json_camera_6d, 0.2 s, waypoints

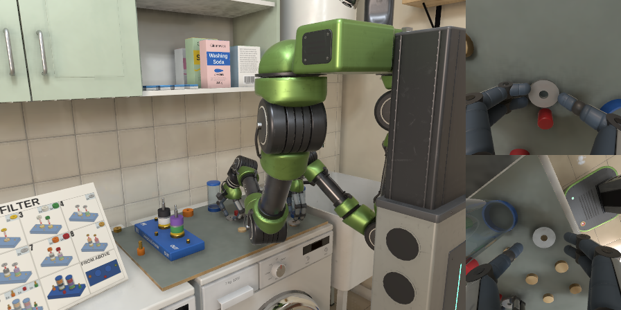R 230 215 1292, 3 98 21, 22 20 -95, 64, tips 0 -41 145, 12 40 147, -12 40 147. L -5 253 1376, 1 98 22, -74 -13 66, 39, tips 0 29 129, 12 -25 128, -12 -29 130. Base. Camera 546, -3 -98 -21
{"right": {"position": [0.230, 0.215, 1.292], "rotation": [0.975, -0.074, 0.211, 0.221, 0.200, -0.955], "gripper": 0.064, "thumb": [0.000, -0.041, 0.145], "index": [0.012, 0.040, 0.147], "middle": [-0.012, 0.040, 0.147]}, "left": {"position": [-0.005, 0.253, 1.376], "rotation": [-0.671, 0.169, -0.722, -0.741, -0.135, 0.658], "gripper": 0.039, "thumb": [0.000, 0.029, 0.129], "index": [0.012, -0.025, 0.128], "middle": [-0.012, -0.029, 0.130]}, "base": [0.000, 0.000, 0.000]}

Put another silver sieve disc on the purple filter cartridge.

{"right": {"position": [0.230, 0.215, 1.294], "rotation": [0.975, -0.075, 0.210, 0.221, 0.199, -0.955], "gripper": 0.065, "thumb": [0.000, -0.041, 0.145], "index": [0.012, 0.040, 0.147], "middle": [-0.012, 0.040, 0.146]}, "left": {"position": [-0.004, 0.256, 1.377], "rotation": [-0.671, 0.169, -0.722, -0.741, -0.133, 0.658], "gripper": 0.049, "thumb": [0.000, 0.032, 0.129], "index": [0.012, -0.035, 0.131], "middle": [-0.012, -0.031, 0.131]}, "base": [0.000, 0.000, 0.000]}
